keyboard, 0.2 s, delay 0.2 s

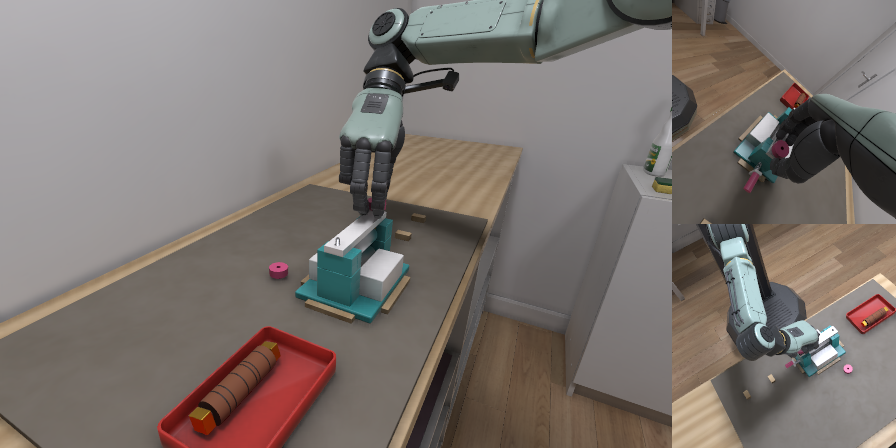R 68 208 561, -1 100 0, -36 0 -93, 34, tips 19 30 148, 31 83 150, 8 83 150, -13 48 80. Camera 334, 1 41 91, 100 -2 0

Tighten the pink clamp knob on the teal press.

> d1 r1 s1 x8 thumb 0 4 1 index 0 -5 0 middle 0 -4 0
